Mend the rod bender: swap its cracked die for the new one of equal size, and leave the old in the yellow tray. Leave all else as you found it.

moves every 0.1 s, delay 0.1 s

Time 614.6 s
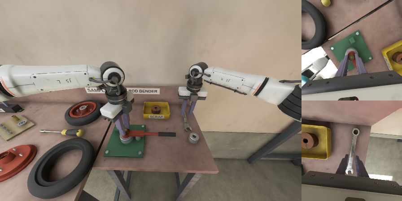C537 R552611356500600500600500491029e600543299 L471600321499600500519500598027e408525282

L500500500500444499500
L500500500500444500500
L500500500500445500500e502490498
L500500500500445500500
L500500500500445500500
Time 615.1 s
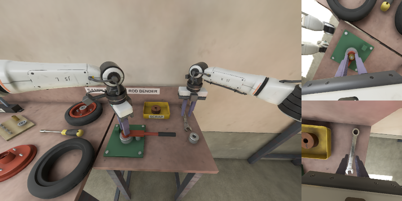C537 R552611356500600500600500491029e600543299 L471601321500600500418500558027e409522281

L500500500500445500500
L500500500501444500500
L500500500501444500500e504488497
L500500500500445500500
L500499500500445500500
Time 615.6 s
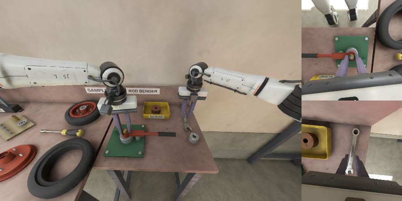C537 R552611356500600500600500491029e600543299 L471600321500600500405500468027e410516280

L500500500500445500500
L500500500500446500500
L500500500500455500500
L500500500500467500500e505491498
L500500500500482500500
